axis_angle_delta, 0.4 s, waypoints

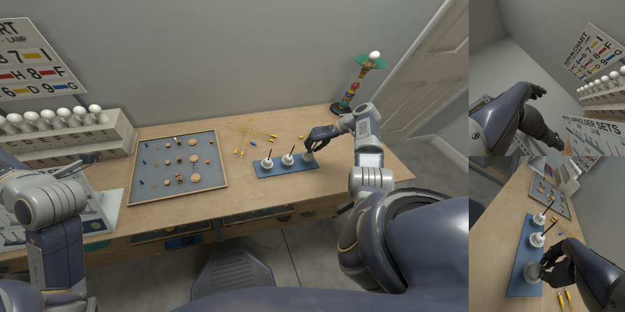R 505 -468 106, 0 0 -100, 36 93 0, 8, tips 15 35 125, 24 59 126, 6 58 125, -10 40 66, -21 39 59. L 398 457 393, 34 71 -62, -45 -46 -77, 96, tips 15 12 123, 21 -106 124, 4 -106 125, -13 -107 122, -28 -104 102. Base. Head -11 54. Camera 105 -15 711, 58 -12 -81, -20 -98 0

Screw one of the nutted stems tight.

right position: 0.0 0.0 0.0; rotation: 0.01 0.02 -1.00 8.7; gripper: 0.0; thumb: 0.0 0.1 -0.1; index: 0.0 -0.9 0.0; middle: 0.0 -0.5 0.0; ring: 0.0 0.0 0.0; little: 0.0 0.0 0.0
left position: 0.0 0.0 0.0
base: 0.0 0.0 0.0
